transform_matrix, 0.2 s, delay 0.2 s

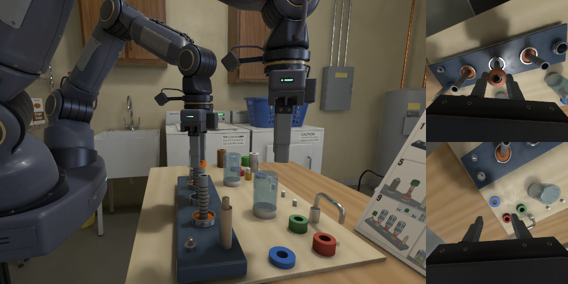R 520 -331 204, 0 0 -100, 49 87 0, 57. L 422 -139 146, 0 0 -100, 48 88 0, 37. Base. Camera 315 -646 280, 27 95 -17, 96 -27 0
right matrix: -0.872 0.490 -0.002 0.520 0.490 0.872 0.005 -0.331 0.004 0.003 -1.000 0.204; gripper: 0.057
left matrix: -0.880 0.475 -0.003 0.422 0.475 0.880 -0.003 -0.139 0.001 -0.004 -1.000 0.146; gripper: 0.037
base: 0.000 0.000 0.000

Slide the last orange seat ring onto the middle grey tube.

right matrix: -0.872 0.490 -0.002 0.521 0.490 0.872 0.004 -0.331 0.004 0.002 -1.000 0.204
left matrix: -0.880 0.475 -0.002 0.423 0.475 0.880 -0.003 -0.138 0.000 -0.004 -1.000 0.091; gripper: 0.027
